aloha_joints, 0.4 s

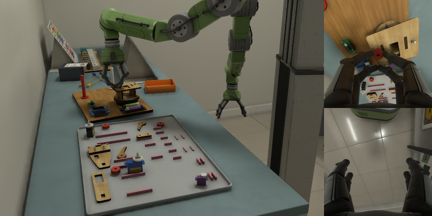R joints 92 -14 25 45 162 66 62, 71 -458 601, 0 0 -100, 99 13 0, 126, tips 18 -74 147, 18 74 147, -18 74 147, -18 -74 147. L joints -22 42 4 53 129 129 162, 602 11 924, -2 10 -99, -99 -13 1, 18, tips 18 17 146, 18 -17 146, -18 -6 142, -18 6 142. Torso joints 788. Base. Camera 314 1284 1314, 8 -93 -36, -100 -7 -3
[-0.382, 0.736, 0.077, 0.925, 2.244, 2.251, 2.830, 0.14, 0.018, 0.017, 0.146, 0.018, -0.017, 0.146, -0.018, -0.006, 0.142, -0.018, 0.006, 0.142, 1.613, -0.238, 0.430, 0.786, 2.831, 1.148, 1.083, 1.00, 0.018, -0.074, 0.147, 0.018, 0.074, 0.147, -0.018, 0.074, 0.147, -0.018, -0.074, 0.147, 0.788, 0.000, 0.000, 0.000]

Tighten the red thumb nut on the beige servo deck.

[-0.380, 0.718, 0.093, 0.935, 2.252, 2.233, 2.691, 0.02, 0.018, 0.005, 0.141, 0.018, 0.001, 0.139, -0.018, 0.000, 0.139, -0.018, -0.001, 0.139, 1.613, -0.237, 0.430, 0.786, 2.831, 1.148, 1.082, 1.00, 0.018, -0.074, 0.147, 0.018, 0.074, 0.147, -0.018, 0.074, 0.147, -0.018, -0.074, 0.147, 0.789, 0.000, 0.000, 0.000]
